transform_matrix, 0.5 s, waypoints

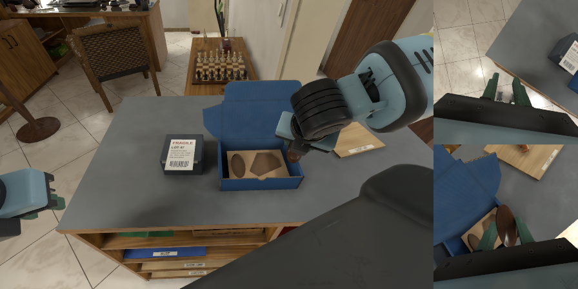R 383 -359 1007, 32 -41 -85, -78 -63 1, 41. L 409 173 1056, 40 0 -92, -1 -100 -1, 30. Base. Head -24 47. Camera 161 -32 1364, 62 -28 -73, -41 -91 0
right matrix: 0.541 -0.777 0.322 0.383 -0.661 -0.630 -0.408 -0.359 0.520 0.008 -0.854 1.007; gripper: 0.041
left matrix: 0.917 -0.012 0.400 0.409 -0.015 -1.000 0.004 0.173 0.400 -0.010 -0.917 1.056; gripper: 0.030
base: 0.000 0.000 0.000
head: -0.420 0.820

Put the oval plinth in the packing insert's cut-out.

right matrix: 0.748 -0.446 0.490 0.444 -0.371 -0.895 -0.248 -0.262 0.549 0.003 -0.836 0.969; gripper: 0.001
left matrix: 0.916 -0.013 0.400 0.408 -0.015 -1.000 0.003 0.173 0.400 -0.009 -0.916 1.056
